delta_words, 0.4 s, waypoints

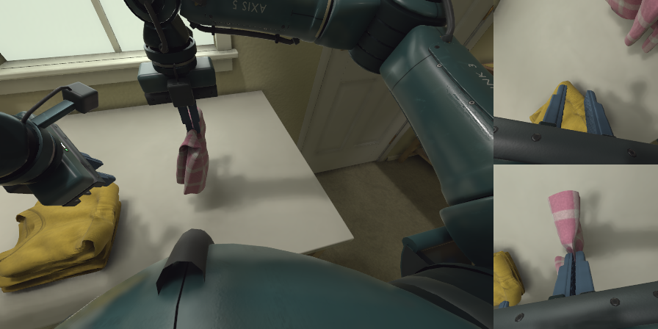R -109 236 311, -1 100 6, 97 -1 25, 3. L -255 255 207, -13 86 50, 67 45 -59, 26. Base. Head -14 48. Camera 1226, 0 75 66, 100 0 0

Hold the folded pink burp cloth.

R up 1 near 1 tipaway 0 close 2 L near 1 B463521501
